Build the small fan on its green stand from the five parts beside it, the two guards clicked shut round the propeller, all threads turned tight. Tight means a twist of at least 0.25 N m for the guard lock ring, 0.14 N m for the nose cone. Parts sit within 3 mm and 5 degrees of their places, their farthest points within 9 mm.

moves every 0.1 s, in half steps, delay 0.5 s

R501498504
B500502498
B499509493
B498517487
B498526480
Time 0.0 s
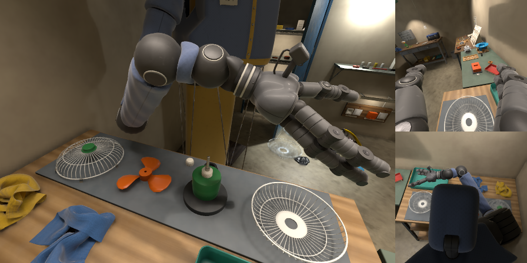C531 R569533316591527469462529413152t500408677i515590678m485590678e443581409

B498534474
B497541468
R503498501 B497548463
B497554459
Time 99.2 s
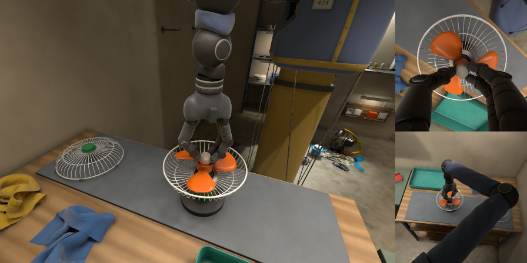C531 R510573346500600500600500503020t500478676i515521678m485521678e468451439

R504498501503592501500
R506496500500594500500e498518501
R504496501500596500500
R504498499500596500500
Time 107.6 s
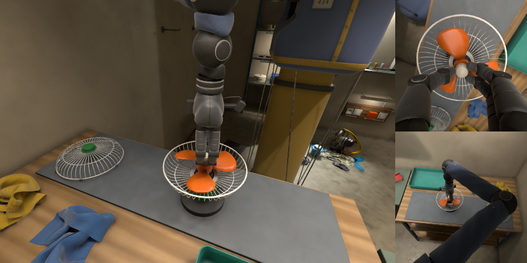C531 R511574347500600500482500402020t500478676i515520678m485520677e467462442

Rt500498500i500503500m500503500e501492497
R504496501498492501500t500498499i500504500m500504500e501486496
R503496501498460501500e501476496
R501498504500430500500
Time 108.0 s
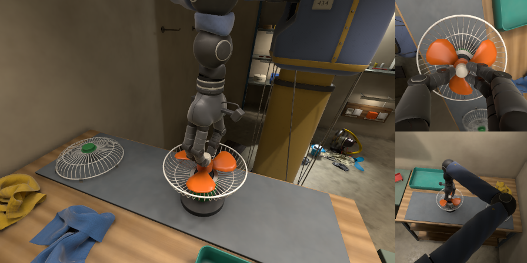C531 R511574347500600500431501428021t500476676i515520678m485520678e467464442

R501496504500414500500
R501496504500408500500e499484496
R501496502499406498500t500501501i500502500m500501500
R500496500499406498500t500500501e504482494
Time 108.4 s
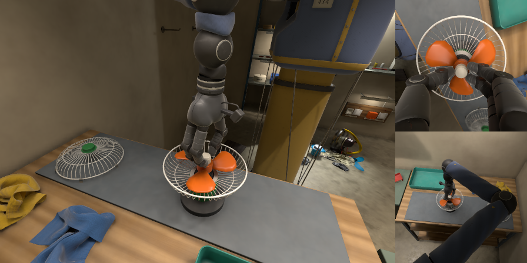C531 R511574347500600500440500420027t500474676i515524678m485523678e467460441

R501498502500406500500m500501500
R502494499498404501500t500499500
R502496499499404498500t500499500m500501500e501482497
R501498502499404498500
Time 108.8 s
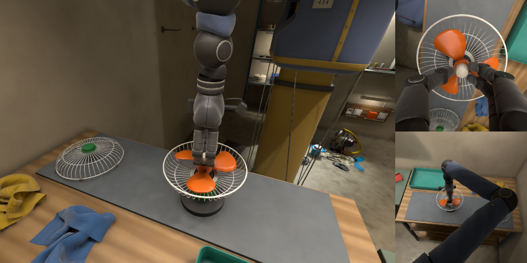C531 R511574347500600500504500400029t500474676i515525678m485524678e467456441

R502496499500404500500e507480489
R503496501500404500500
R504496499498404501500e504478494
R503498501497408499500
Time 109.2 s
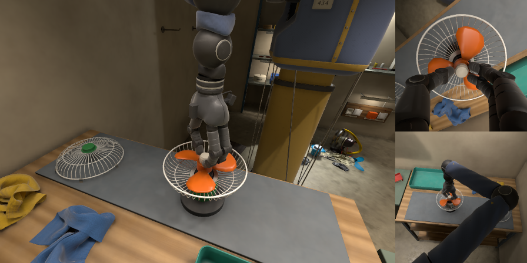C531 R510574347500600500570500429030t500473676i515526678m485525678e468451440

R503496501500412500500
R502496499500414500500
R504498499500412500500
R504496501499406498500
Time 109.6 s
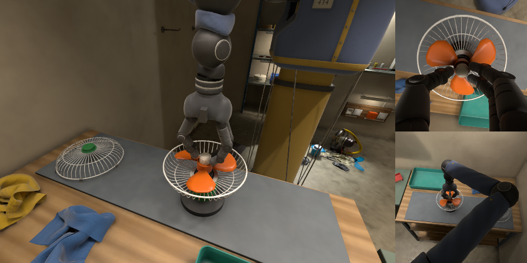C531 R510574347500600500600500494031t500473676i515526678m485526678e469446438

R504496501499404498500
R504496501497406499500
R505498502498406501500e510480488
R504496501498404501500
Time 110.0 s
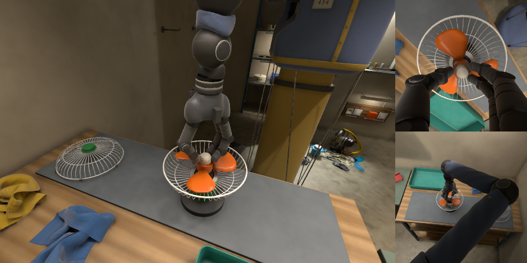C531 R510574346500600500581500558031t500473676i515526678m485526678e470443437

R503494501500404500500
R503498503499406498500e511474490
R504496501499418498500t500504500i500495500m500496500e509482490
R504496501500442500500e496512501
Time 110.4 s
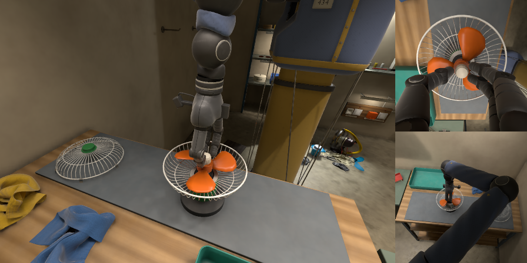C531 R511574346500600500521500598031t500473676i515526678m485526678e472438435

R503496501500468500500t500504500i500495500m500496500e491528505
Rt500499500i500495500m500496500
Rt500502500i500499500m500499500
Rt500508497i500495498m500496498
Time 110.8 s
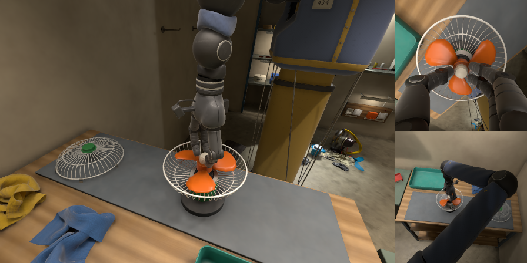C531 R511574346500600500453500588030t500473676i515525678m485525678e474432433

Rt500515495i500492497m500492497
R503498501500516500500t500518493i500489496m500489496
R501498502501554502500t500513496i500493498m500492498
R499498504501586502500t500511497
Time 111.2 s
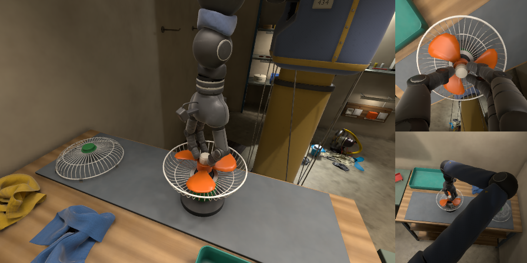C531 R511574346500600500441500581024t500474677i515520678m485522678e473435434

R499498504501596502500t500513495i500492497m500491497e489532510
R499498504501594502500t500515494i500490496m500489496
R499498504501594502500t500516494e491526510
R500498506501594502500
